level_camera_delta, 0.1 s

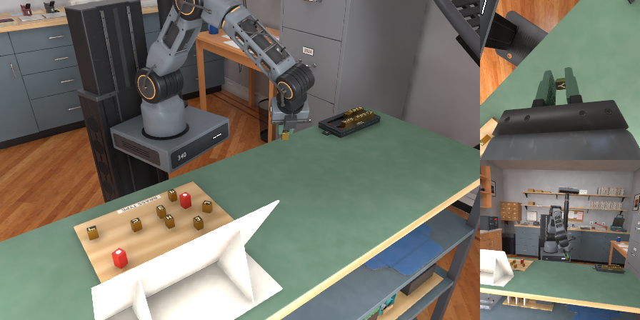R 121 479 980, -4 87 50, 100 1 6, 19. Base. Camera 1442, -1 51 86, 100 2 0

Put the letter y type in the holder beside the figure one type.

R548500547500524500481 B500500500
